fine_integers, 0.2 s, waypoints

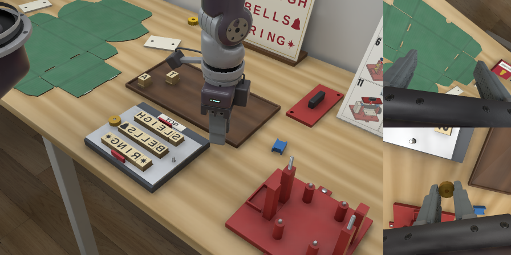R 288 -433 876, 0 0 -100, 100 2 0, 24. L 459 198 1052, 0 0 -100, 0 100 0, 94. Base. Camera -277 -563 1396, 71 23 -66, 30 -95 -1
28767,-43271,87607,-21924,-22457,43,2400,45867,19759,105217,0,-31393,-37,9400,0,0,0

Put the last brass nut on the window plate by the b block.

27621,-39918,88201,-20552,-23592,15,0,45808,19850,105233,-1,-31406,-12,9400,-7,-5,1
